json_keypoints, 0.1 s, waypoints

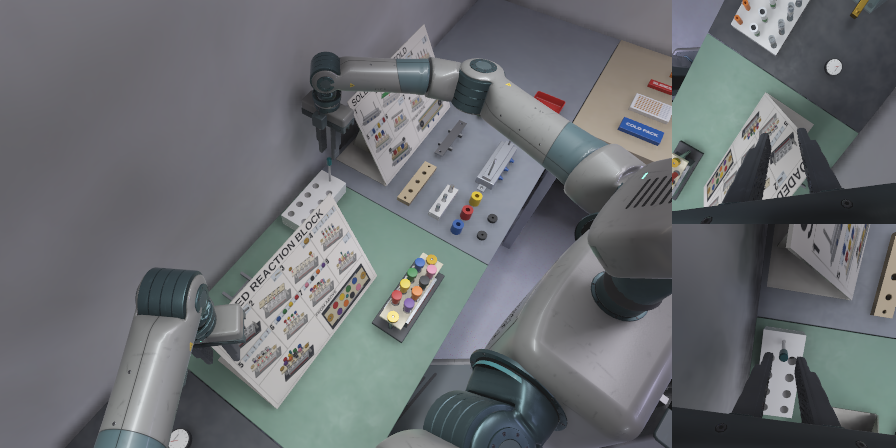R 746 -154 180, 0 0 -100, -99 -17 0, 30. L 455 398 322, 0 -1 -100, 63 77 0, 36. Base. Camera 153 405 1095, 38 -37 -85, -71 -70 -1
{"right": {"points": [745.6, -153.4, 300.4, 770.5, -149.4, 180.4, 721.2, -157.8, 180.3]}, "left": {"points": [455.5, 398.5, 442.4, 473.2, 419.5, 322.3, 437.7, 376.1, 322.5]}, "base": [0.0, 0.0, 0.000]}

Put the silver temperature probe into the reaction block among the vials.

{"right": {"points": [745.9, -153.3, 267.4, 770.8, -149.5, 147.5, 721.5, -157.6, 147.4]}, "left": {"points": [455.4, 398.5, 442.4, 472.9, 420.4, 322.4, 437.4, 377.0, 322.4]}, "base": [0.5, 0.3, 0.000]}
